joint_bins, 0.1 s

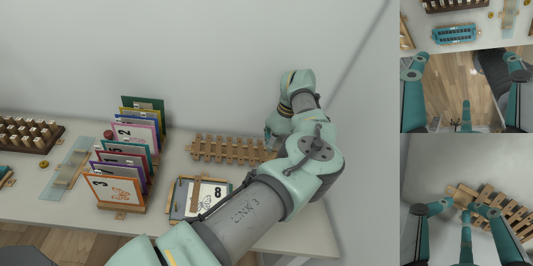R joints 81 76 -84 47 -123 105 52, 387 -728 52, 0 0 -100, 41 91 0, 21, tips 0 -36 147, 9 6 147, -9 5 147. L joints 124 32 -97 89 -106 126 -77, 483 165 328, 0 0 -100, 0 -100 0, 142, tips 0 82 147, 71 -41 147, -71 -41 147. Torso joints 294. Base. Camera 13 -316 595, 65 -26 -71, -32 -94 5

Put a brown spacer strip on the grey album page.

132 128 127 128 125 132 126 37 128 128 128 128 128 128 128 128 128 128 128 128 128 128 128 128 255 128 128 128 128 128 128 128 128 128 128 128 128 128
